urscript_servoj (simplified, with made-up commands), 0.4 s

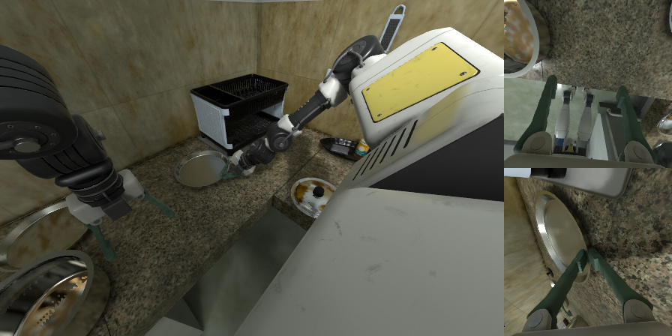R joints -40 125 25 109 2 -18 15, 650 -379 18, 65 27 -71, -66 -27 -70, 3. L joints 150 -4 -113 93 -64 29 -172, 512 -25 178, 0 0 -100, 0 -100 0, 124. Torso joints 420. Camera 185 -61 565, 50 -54 -68, -74 -68 0
right: servoj([-0.6924, 2.1747, 0.4410, 1.9022, 0.0277, -0.3197, 0.2624])
right: rq_move(250)
left: servoj([2.6176, -0.0667, -1.9644, 1.6234, -1.1120, 0.5000, -3.0100])
left: rq_move(0)
set_torso([0.420])

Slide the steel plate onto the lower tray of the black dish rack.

right: servoj([-0.5984, 2.1317, 0.4226, 1.9681, -0.0308, -0.3219, 0.2683])
right: rq_move(254)
left: servoj([2.6186, -0.0650, -1.9627, 1.6279, -1.1122, 0.4984, -3.0071])
